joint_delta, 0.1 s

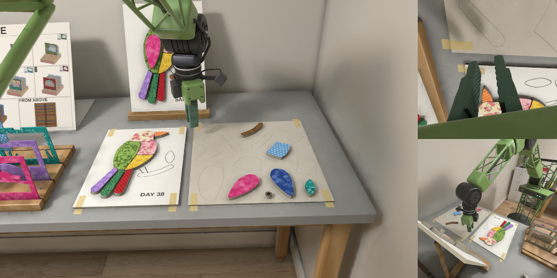R joints -6 59 70 0 52 58, 1056 108 34, 0 0 -100, -79 -61 0, 21. Torso joints 628. Camera 358 -220 503, 77 31 -56, 35 -94 -4

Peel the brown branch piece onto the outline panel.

R526511471500518409501
